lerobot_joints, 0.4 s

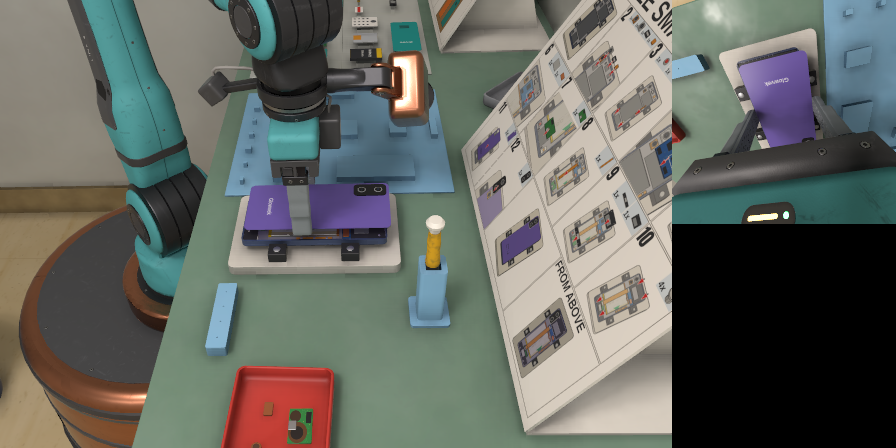R joints 29 -17 121 1 76 -50, 424 -202 911, 0 1 -100, -36 93 1, 75. Camera 679 -702 1364, -30 69 -66, 93 37 -3
{"j1.pos": 29.3, "j2.pos": -16.8, "j3.pos": 120.6, "j4.pos": 0.7, "j5.pos": 76.3, "j6.pos": -50.5, "grip.pos": 69}

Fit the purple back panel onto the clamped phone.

{"j1.pos": 30.0, "j2.pos": -16.6, "j3.pos": 121.1, "j4.pos": 0.2, "j5.pos": 75.5, "j6.pos": -51.1, "grip.pos": 66}
